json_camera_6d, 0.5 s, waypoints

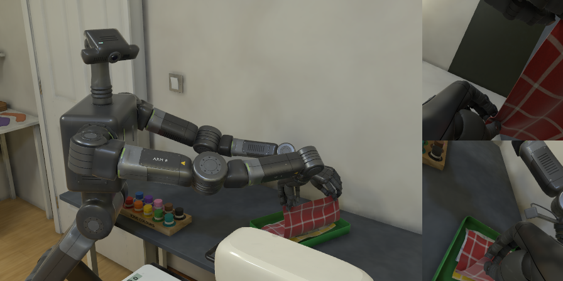R 250 217 1362, 7 94 32, -34 -28 90, 0, tips 15 42 123, 21 54 125, 4 54 125, -13 49 121, -27 51 109. L 428 197 1459, 58 79 20, -47 12 87, 0, tips 15 -42 123, 21 -55 125, 4 -54 124, -12 -50 122, -27 -53 110. Base. Camera 831, 0 -94 -35
{"right": {"position": [0.250, 0.217, 1.362], "rotation": [-0.940, 0.171, -0.297, -0.335, -0.284, 0.898], "gripper": 0.000, "thumb": [0.015, 0.042, 0.123], "index": [0.021, 0.054, 0.125], "middle": [0.004, 0.054, 0.125], "ring": [-0.013, 0.049, 0.121], "little": [-0.027, 0.051, 0.109]}, "left": {"position": [0.428, 0.197, 1.459], "rotation": [-0.664, 0.602, -0.442, -0.472, 0.121, 0.873], "gripper": 0.000, "thumb": [0.015, -0.042, 0.123], "index": [0.021, -0.055, 0.125], "middle": [0.004, -0.054, 0.124], "ring": [-0.012, -0.050, 0.122], "little": [-0.027, -0.053, 0.110]}, "base": [0.000, 0.000, 0.000]}

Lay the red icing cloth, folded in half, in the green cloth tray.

{"right": {"position": [0.223, 0.258, 1.439], "rotation": [-0.937, 0.165, -0.307, -0.336, -0.192, 0.922], "gripper": 0.000, "thumb": [0.016, 0.047, 0.121], "index": [0.021, 0.050, 0.124], "middle": [0.004, 0.053, 0.124], "ring": [-0.013, 0.049, 0.121], "little": [-0.028, 0.052, 0.109]}, "left": {"position": [0.404, 0.233, 1.527], "rotation": [-0.707, 0.566, -0.424, -0.494, 0.034, 0.869], "gripper": 0.000, "thumb": [0.016, -0.045, 0.122], "index": [0.021, -0.051, 0.123], "middle": [0.004, -0.054, 0.124], "ring": [-0.012, -0.050, 0.122], "little": [-0.028, -0.053, 0.110]}, "base": [0.000, 0.000, 0.000]}
